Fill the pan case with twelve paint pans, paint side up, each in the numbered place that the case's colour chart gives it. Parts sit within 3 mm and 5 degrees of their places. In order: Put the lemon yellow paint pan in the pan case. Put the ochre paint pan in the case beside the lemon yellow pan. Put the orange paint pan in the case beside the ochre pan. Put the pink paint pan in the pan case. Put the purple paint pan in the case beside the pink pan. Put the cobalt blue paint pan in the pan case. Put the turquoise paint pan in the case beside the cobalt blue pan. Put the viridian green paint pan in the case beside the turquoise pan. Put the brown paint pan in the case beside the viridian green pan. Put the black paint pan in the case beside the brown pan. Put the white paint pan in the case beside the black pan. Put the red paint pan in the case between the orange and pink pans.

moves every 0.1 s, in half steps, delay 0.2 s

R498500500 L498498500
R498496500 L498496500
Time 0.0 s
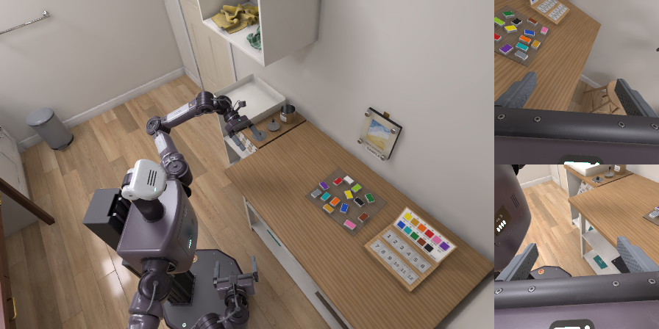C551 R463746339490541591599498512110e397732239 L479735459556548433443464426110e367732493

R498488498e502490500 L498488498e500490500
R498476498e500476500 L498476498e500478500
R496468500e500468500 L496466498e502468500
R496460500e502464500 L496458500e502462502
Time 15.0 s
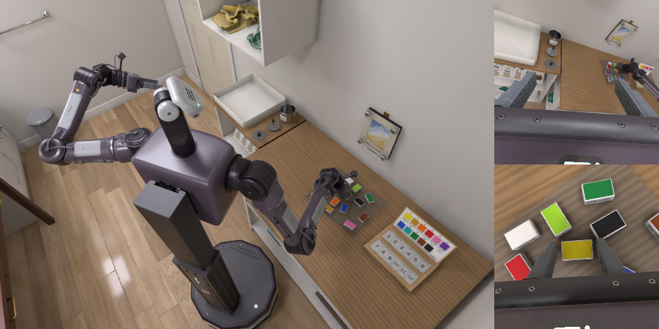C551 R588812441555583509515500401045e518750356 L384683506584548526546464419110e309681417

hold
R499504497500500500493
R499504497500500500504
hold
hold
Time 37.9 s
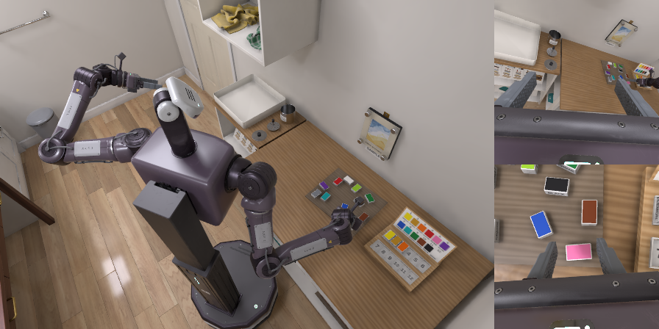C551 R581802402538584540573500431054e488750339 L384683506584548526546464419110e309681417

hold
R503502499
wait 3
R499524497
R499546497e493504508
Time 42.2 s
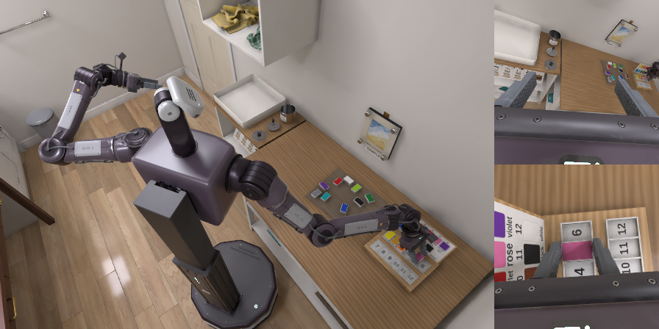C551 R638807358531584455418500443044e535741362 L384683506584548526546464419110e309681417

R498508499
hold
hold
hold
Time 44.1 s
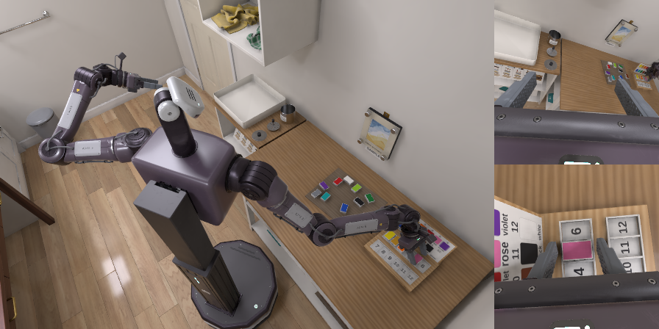C551 R637805358531584455419500442054e533742360 L384683506584548526546464419110e309681417

R441474574501466498500
R432486587501462498500
R427494594500460500500
R426500596499460502500
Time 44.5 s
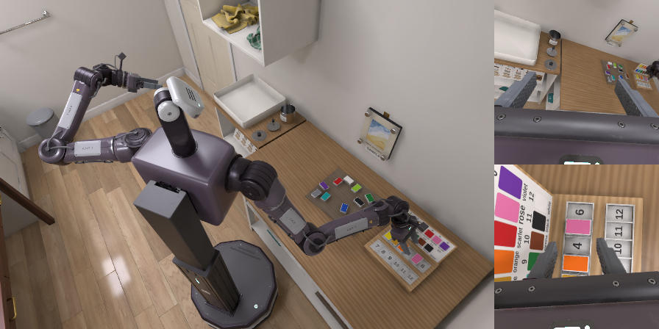C551 R627799371541583463433500426054e521748353 L384683506584548526546464419110e309681417

R424500595500460500500e457512483
R424502597500460500500e463510484
R424502597500460500500
R426500596500460500500
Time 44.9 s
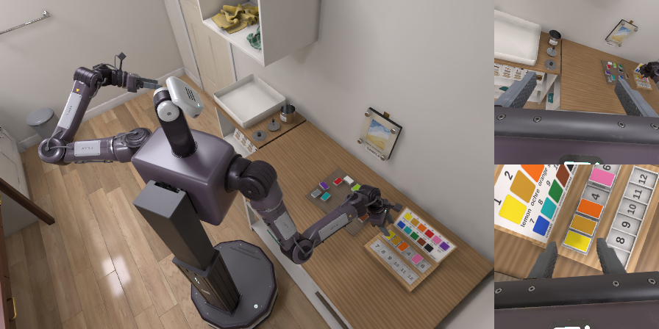C551 R611799393550583477458500409054e512750348 L384683506584548526546464419110e309681417

R424500595500460500500
R424500595502460501500
R424500595502460501500
R424500595500460500500
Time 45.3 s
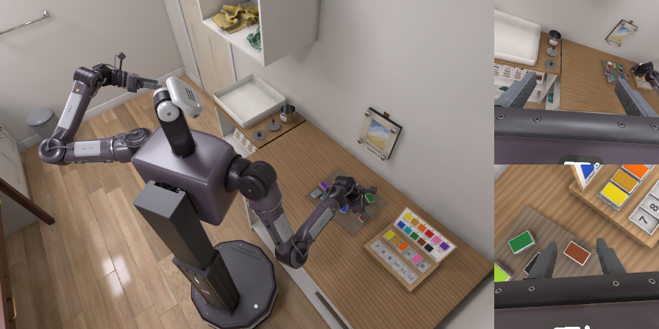C551 R594799414555583492487499401054e511749345 L384683506584548526546464419110e309681417

R424500595500460500500e517498511
R424502595502460501500
R424502595502460501500
R431506585500462500500
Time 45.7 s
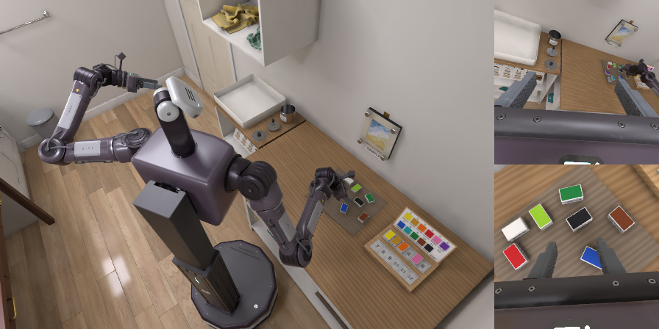C551 R577799435555583509518499402054e515748346 L384683506584548526546464419110e309681417

R439508573502464501500
R456512552502472501500
R474514528502482501500
R489510511
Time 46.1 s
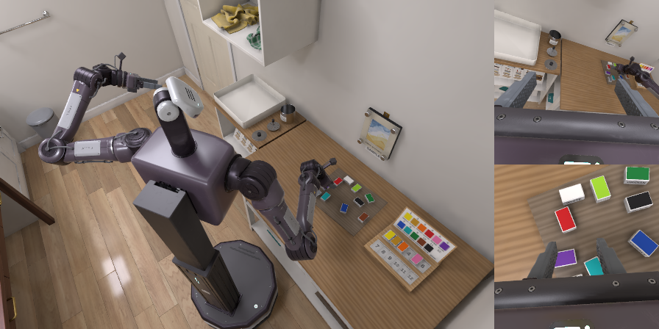C551 R563800453550583525544500410054e520748351 L384683506584548526546464419110e309681417

hold
R501500498500500500500
hold
hold
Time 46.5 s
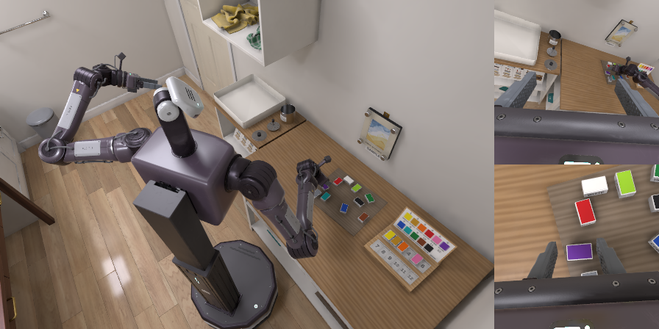C551 R560802456549583527549500413054e520748352 L384683506584548526546464419110e309681417

hold
hold
R501500496
R503500497
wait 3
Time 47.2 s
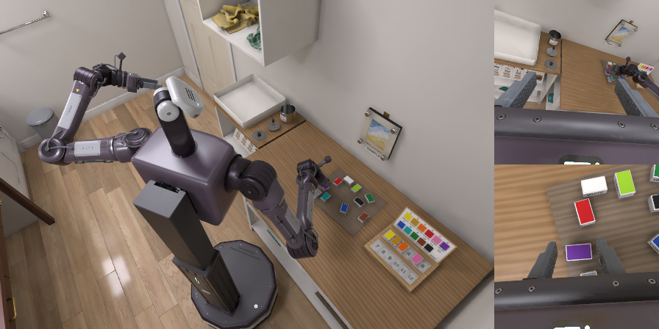C551 R561802456549583527549500413054e520748352 L384683506584548526546464419110e309681417

R501524496e497502503
R501548496
R501548498
R501534498500498500486
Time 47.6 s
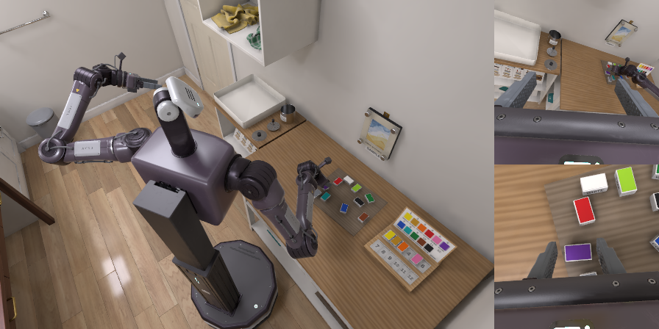C551 R561808456549583527549500413054e520748352 L384683506584548526546464419110e309681417

R499520497
hold
R499500497
R501500498
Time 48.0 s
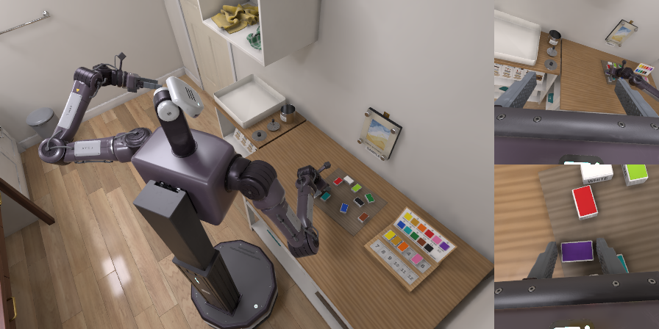C551 R561813456549583528550500413053e521748353 L384683506584548526546464419110e309681417

R501500498
hold
R501500498500500500495
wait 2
R501482498
R501464496500502500500
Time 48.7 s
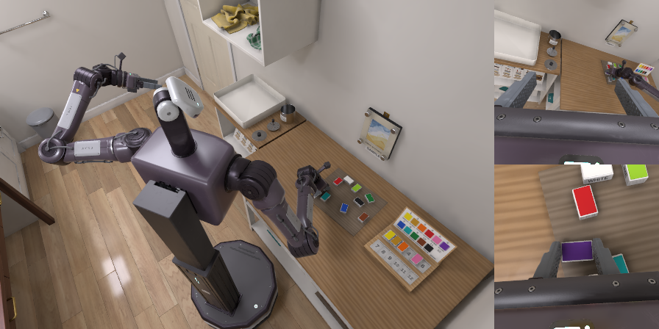C551 R561813456549583528550500413044e521748353 L384683506584548526546464419110e309681417

R510454485500508500500
R523454468500514500500
R545462445502524501500
R562474423500532500500
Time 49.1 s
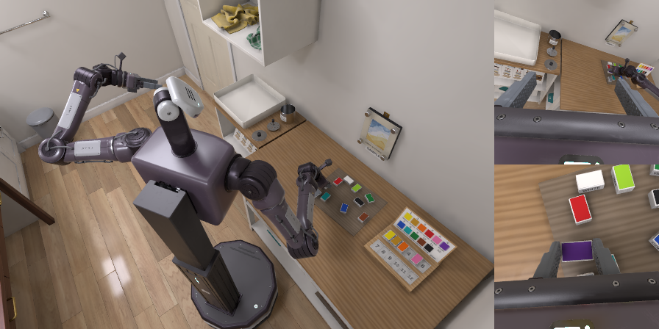C551 R563804453550583525545500411044e519747350 L384683506584548525545464419110e309681417

R572484408500536500500e471502476
R576492403500538500500e469504480
R576498403500538500500e475504486
R578498404499536497500e481502493
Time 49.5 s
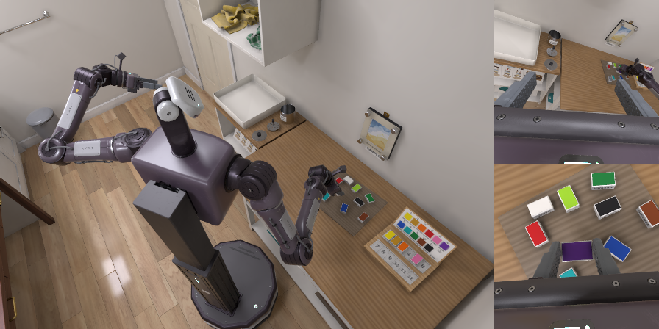C551 R578800434554583511520500402044e512748345 L384683506584548526545464419110e309681417

R577500401498536499500e486504497
R576500403500536500500e492504503
R576498403500538500500e499506508
R574498402500538500500e506504511
